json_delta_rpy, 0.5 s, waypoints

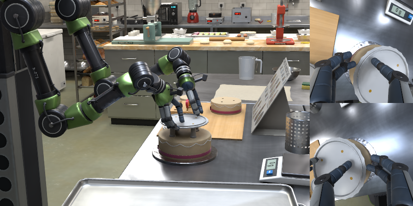R 575 -84 149, 39 10 -91, -27 -94 -21, 39, tips 0 -31 145, 12 30 146, -12 18 143. L 626 80 148, 37 -16 -92, 7 -98 20, 39, tips 0 32 146, 12 -30 147, -12 -19 144. Base. Camera 849 -1681 656, -21 94 -26, 98 21 -2

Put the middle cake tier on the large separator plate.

{"right": {"position": {"x": -0.8, "y": -2.1, "z": -0.2}, "rotation": {"roll": -0.2, "pitch": 0.2, "yaw": 0.1}, "grip": 0.35, "thumb": {"thumb_x": 0.0, "thumb_y": 0.1, "thumb_z": 0.0}, "index": {"index_x": 0.0, "index_y": 0.2, "index_z": -0.1}, "middle": {"middle_x": 0.0, "middle_y": 11.4, "middle_z": 3.2}}, "left": {"position": {"x": 0.5, "y": 1.9, "z": -0.2}, "rotation": {"roll": 0.0, "pitch": 0.0, "yaw": 0.1}, "grip": 0.36, "thumb": {"thumb_x": 0.0, "thumb_y": -0.3, "thumb_z": 0.0}, "index": {"index_x": 0.0, "index_y": 0.3, "index_z": -0.7}, "middle": {"middle_x": 0.0, "middle_y": -11.6, "middle_z": 2.8}}, "base": {"forward": -0.1, "left": -0.3, "turn_left": 0.0}}
